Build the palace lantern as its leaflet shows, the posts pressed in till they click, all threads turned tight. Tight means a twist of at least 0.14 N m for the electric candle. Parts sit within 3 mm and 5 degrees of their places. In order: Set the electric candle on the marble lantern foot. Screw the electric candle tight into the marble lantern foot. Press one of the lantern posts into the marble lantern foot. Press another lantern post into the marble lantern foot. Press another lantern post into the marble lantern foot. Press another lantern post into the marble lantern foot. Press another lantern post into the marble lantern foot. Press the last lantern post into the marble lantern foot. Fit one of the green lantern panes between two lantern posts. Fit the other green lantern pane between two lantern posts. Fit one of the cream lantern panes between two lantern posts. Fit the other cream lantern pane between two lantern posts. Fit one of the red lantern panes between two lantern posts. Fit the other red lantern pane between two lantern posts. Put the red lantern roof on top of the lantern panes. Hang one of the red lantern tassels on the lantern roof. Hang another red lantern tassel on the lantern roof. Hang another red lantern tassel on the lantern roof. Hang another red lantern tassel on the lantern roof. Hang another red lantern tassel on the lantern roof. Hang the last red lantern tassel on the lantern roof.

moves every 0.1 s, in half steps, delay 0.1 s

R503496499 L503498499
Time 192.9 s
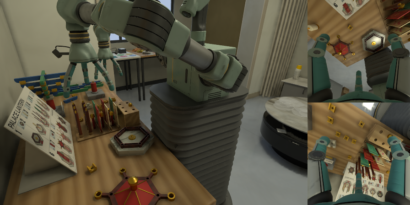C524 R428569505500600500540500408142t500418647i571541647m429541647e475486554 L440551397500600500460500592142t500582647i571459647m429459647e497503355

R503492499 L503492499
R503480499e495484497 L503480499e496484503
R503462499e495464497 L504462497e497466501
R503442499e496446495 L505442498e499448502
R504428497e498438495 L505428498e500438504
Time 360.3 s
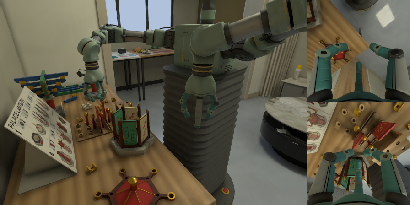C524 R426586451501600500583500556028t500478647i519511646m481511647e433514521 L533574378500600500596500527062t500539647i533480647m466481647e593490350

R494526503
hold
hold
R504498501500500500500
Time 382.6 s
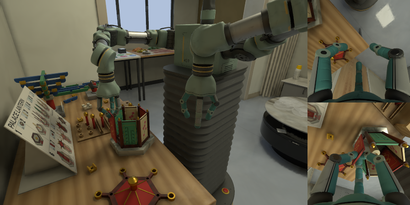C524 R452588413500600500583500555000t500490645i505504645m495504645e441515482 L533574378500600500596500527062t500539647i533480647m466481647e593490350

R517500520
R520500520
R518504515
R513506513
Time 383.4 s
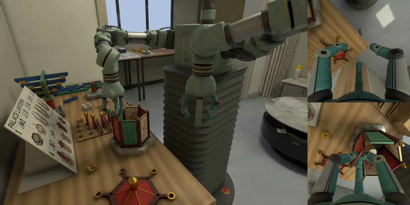C524 R456590417501600500583499555000t500490645i505504645m495504645e440516484 L533574378500600500596500527062t500539647i533480647m466481647e593490350

R501522504
R501526507
Rt500527481
Rt500527481
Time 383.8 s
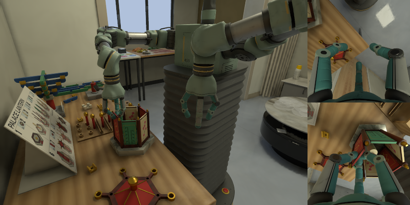C524 R457591416501600499583500555000t500490645i505504644m496504645e440517484 L534574378500600500596500527062t500539647i533480647m466481647e593490350

hold
hold
hold
R497506508
R496492507
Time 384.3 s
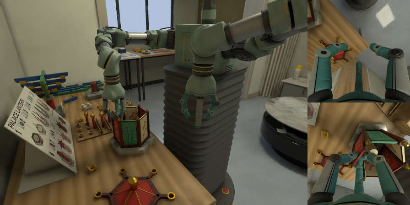C524 R457592416501600499583500555000t500490644i505505644m496505645e440517484 L534574378500600500596500527062t500539647i533480647m466481647e593490350

R493484504
R490482501
R487480496
R483484492
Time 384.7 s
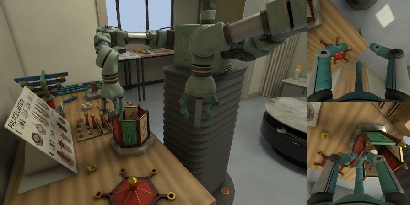C524 R455590416501600500583499555000t500490645i505505645m496505645e440516484 L533574378500600500596500527062t500539647i533480647m466481647e593490350

R483488489
R482494490
R487496493
R491498497
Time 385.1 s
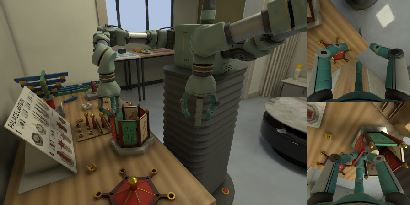C524 R452589414501600500583499555000t500490645i505505645m496505645e441515483 L533574378500600500596500527062t500539647i533480647m466481647e593490350

hold
hold
hold
R507500507497500497500
R511502511494500494500
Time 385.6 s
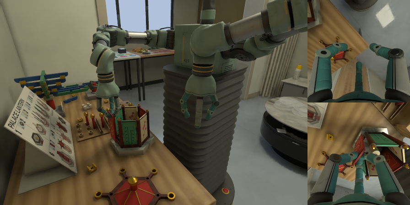C524 R452589414501600500583499555000t500490645i505505645m496505645e441515483 L533574378500600500596500527062t500539647i533480647m466481647e593490350

R517504517
R518504518
R518504515
R516506513
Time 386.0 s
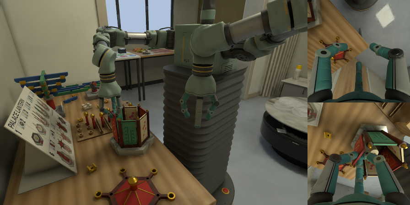C524 R454590416503600498583499555000t500490645i505505645m496505645e440516485 L533574378500600500596500527062t500539647i533480647m466481647e593490350

R510510507
R504516504501500499500
R501516504
R500514503
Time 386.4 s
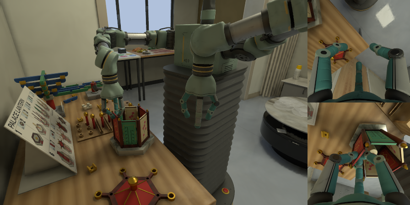C524 R456592417504600498583498555000t500490645i505505645m496505645e439518486 L533574378500600500596500527062t500539647i533480647m466481647e593490350

R500508503
hold
hold
hold
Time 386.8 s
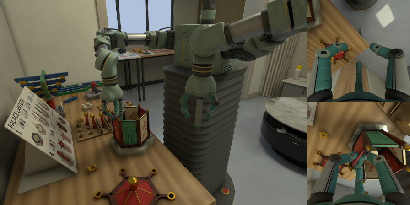C524 R456593417504600498583498555000t500490645i505505645m496505645e439519485 L533574378500600500596500527062t500539647i533480647m466481647e593490350

R503500503
R503504503
R504510504
R503512506
R501510504
hold
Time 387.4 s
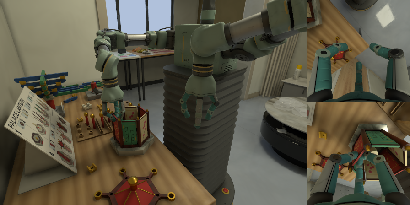C524 R456595417504600498583498555000t500490645i505505645m496505645e439520485 L533574378500600500596500527062t500539647i533480647m466481647e593490350

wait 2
Rt500521487i475484479m526483477
Rt500507496i491494494m510494494
Rt500499500i501500500m499500500
Rt500498500i502501500m499501500
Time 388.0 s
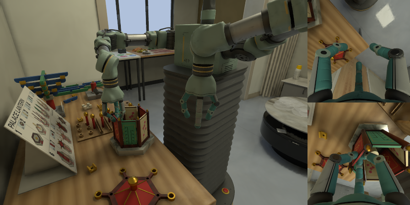C524 R456595416504600498583498555000t500490645i505505645m495505646e439520485 L533574378500600500596500527062t500539647i533480647m466481647e593490350

Rt500497500i502501500m498501500
R501500504t500497499i503501499m497501499
hold
hold
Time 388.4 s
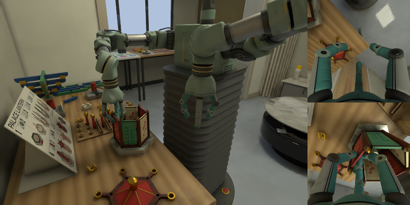C524 R456596417504600498583498555007t500486645i508507645m493506646e439521485 L533574378500600500596500527062t500539647i533480647m466481647e593490350

Rt500499501i504502501m495502501
Rt500499502i504502502m495502501
Rt500499502i504501502m495502501
Rt500499501
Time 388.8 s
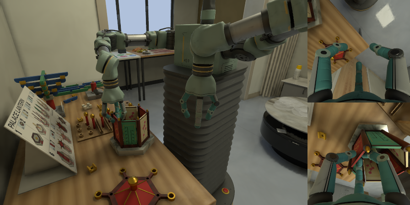C524 R456596417504600498583498555014t500484645i512508645m488508646e439521485 L533574378500600500596500527062t500539647i533480647m466481647e593490350

Ri502500500
Rt500499500m499500500
hold
hold
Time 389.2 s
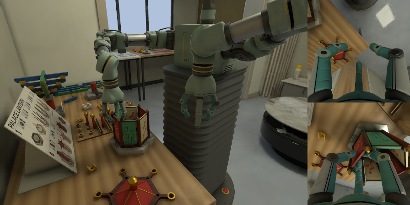C524 R456596417504600498583498555018t500483646i514508646m485509647e439521485 L533574378500600500596500527062t500539647i533480647m466481647e593490350

hold
R500492503t500491500i508504500m492504500 L476498490500486500500t500497499i498502499m503501499
R500482503t500489500i510505500m491505500 L452498478500472500500t500493498i493505498m508504498
R500460503 L426496466500460500500t500498500i498502500m503501500
R497438506 L414496459500454500500t500501501i501500501m499499501
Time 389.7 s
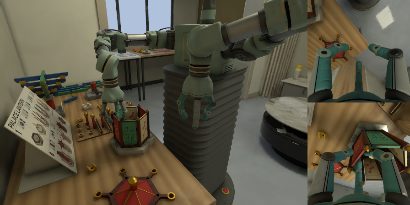C524 R456594417504600498583498555034t500474646i521512646m479512647e439520485 L529574376500600501594500535053t500534646i530483645m470483645e591491350

R483416517m498501500 L409496458500452500500t500503501m497498501
R468406533500500503500 L408498457499450501500
R442422555 L409500458499450501500
R425446573 L409502458499450501500
